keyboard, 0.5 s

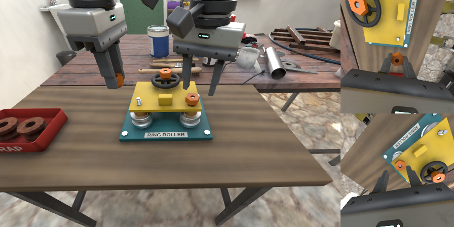R 65 168 270, 0 100 0, -90 0 43, 49. L -115 146 265, -1 100 0, -11 0 -99, 29. Base. Head 0 43. Camera 1099, 0 68 73, 100 0 0

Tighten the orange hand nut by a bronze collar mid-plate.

R> d95 r30 s2 z8 L> d34 w1 x29
